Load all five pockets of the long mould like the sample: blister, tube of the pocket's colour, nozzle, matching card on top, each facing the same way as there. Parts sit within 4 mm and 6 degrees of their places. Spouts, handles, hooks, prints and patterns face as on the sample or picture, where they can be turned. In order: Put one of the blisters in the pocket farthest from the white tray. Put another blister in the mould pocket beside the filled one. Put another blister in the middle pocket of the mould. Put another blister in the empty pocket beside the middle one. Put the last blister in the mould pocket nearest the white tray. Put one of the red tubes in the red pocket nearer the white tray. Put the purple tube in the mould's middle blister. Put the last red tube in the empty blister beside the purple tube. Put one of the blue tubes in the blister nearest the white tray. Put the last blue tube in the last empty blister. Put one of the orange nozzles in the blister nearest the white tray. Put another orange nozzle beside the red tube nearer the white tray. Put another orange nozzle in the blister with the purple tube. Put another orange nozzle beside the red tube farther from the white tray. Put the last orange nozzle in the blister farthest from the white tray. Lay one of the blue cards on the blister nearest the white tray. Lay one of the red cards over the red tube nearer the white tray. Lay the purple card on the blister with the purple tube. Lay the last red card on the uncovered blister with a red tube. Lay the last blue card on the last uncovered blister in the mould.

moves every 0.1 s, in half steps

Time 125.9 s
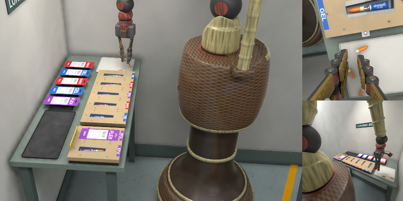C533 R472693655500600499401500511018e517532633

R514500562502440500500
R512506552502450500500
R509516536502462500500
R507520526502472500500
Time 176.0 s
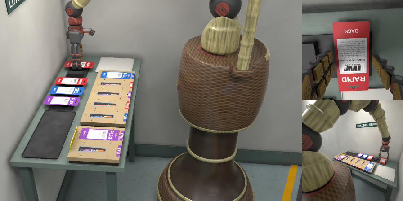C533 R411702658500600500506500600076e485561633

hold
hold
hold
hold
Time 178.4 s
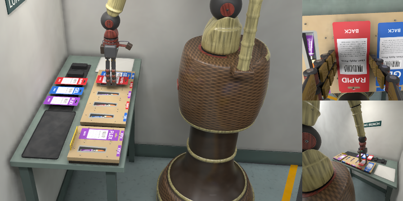C533 R459697608499600501504499600064e505533605

R506504496
hold
hold
R502496502
hold
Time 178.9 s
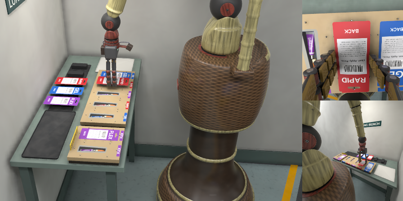C533 R460697608500600500504500600064e504533605

R502496500
R502498500
R502502500
R502504502
R502506502
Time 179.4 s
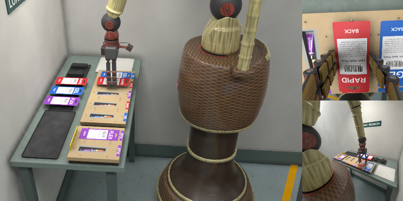C533 R460698608500600500504500600064e504534605

R502506502
R502504500
R502500500500500500508
hold
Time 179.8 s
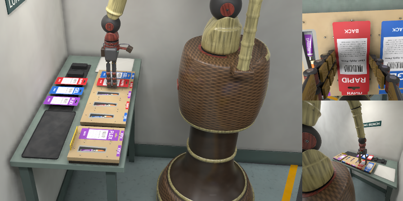C533 R460700608500600501504500600064e503535605

hold
hold
hold
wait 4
R502498502
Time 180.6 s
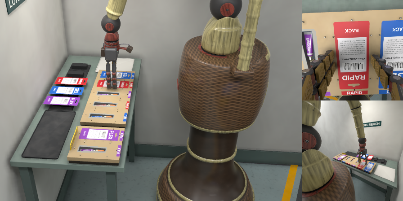C533 R460700608500600501504499600072e503535605

R502498504
hold
hold
hold
R500490500498500500503
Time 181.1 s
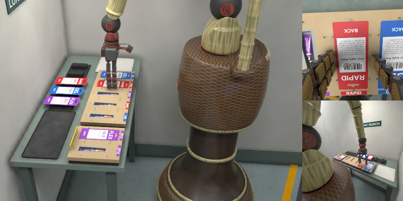C533 R460700608500600501504499600072e503535605

R494482496
R480470487
R465464475
R445470462
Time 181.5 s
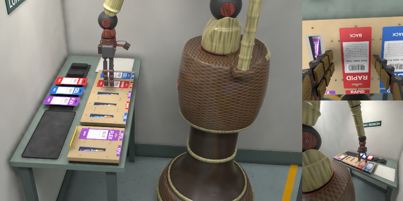C533 R455695605500600500504500600075e504533603

R432482452
R422494445
R418496443
R418496443
